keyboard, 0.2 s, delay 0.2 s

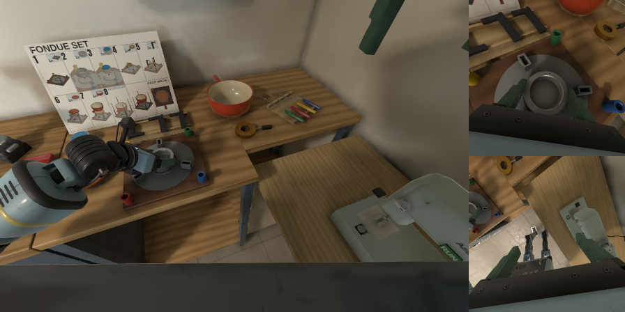R 210 73 223, 0 100 0, 100 0 1, 110. L -233 447 362, 28 75 60, 91 0 -42, 78. Base. Camera 494, 0 77 63, 100 0 0

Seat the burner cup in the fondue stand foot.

L> f1 x10
